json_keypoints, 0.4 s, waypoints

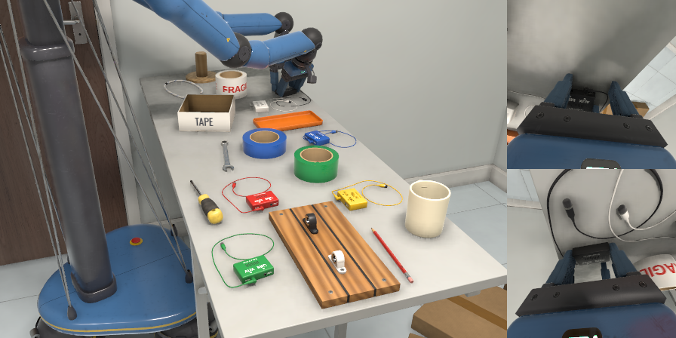R 653 -24 21, -2 47 -88, -100 -5 0, 64. L 671 31 14, 0 -5 -100, 100 5 0, 68. Base. Camera -376 -1390 625, 48 74 -48, 84 -55 -1
{"right": {"points": [655.7, -80.6, 126.5, 695.1, -22.2, 20.6, 611.0, -26.1, 20.7]}, "left": {"points": [671.3, 37.3, 133.6, 715.4, 33.0, 13.7, 627.3, 28.9, 13.9]}, "base": [0.0, 0.0, 0.000]}

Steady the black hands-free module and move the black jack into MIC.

{"right": {"points": [655.8, -80.5, 126.1, 690.3, -22.5, 20.2, 616.2, -25.8, 20.2]}, "left": {"points": [671.5, 37.4, 134.0, 695.6, 32.1, 14.1, 647.5, 29.9, 14.2]}}
